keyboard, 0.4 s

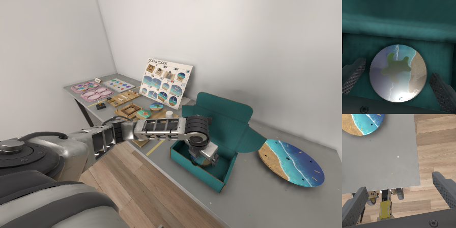R 418 182 1, 9 98 15, 83 0 -55, 104. L 130 417 287, 28 93 25, 69 -1 -73, 104. Base. Camera 450, 0 59 81, 100 0 0

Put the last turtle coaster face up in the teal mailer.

L> a8 r48 w4
